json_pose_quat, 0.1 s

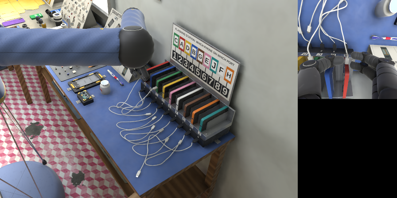R 779 -237 122, 20 7 -98, 0 100 7, 15, tips 0 -19 158, 15 18 160, -15 18 160. Base. Camera 108 -1206 1001, 45 60 -66, 81 -59 1
{"arm": {"position": [0.779, -0.237, 0.122], "rotation": [0.098, 0.004, 0.995, 0.035], "gripper": 0.015, "thumb": [0.000, -0.019, 0.158], "index": [0.015, 0.018, 0.160], "middle": [-0.015, 0.018, 0.160]}, "base": [0.000, 0.000, 0.000]}

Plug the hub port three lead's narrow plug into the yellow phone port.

{"arm": {"position": [0.747, -0.254, 0.127], "rotation": [0.078, -0.009, 0.997, 0.025], "gripper": 0.016, "thumb": [0.000, -0.019, 0.159], "index": [0.015, 0.019, 0.160]}, "base": [0.000, 0.000, 0.001]}
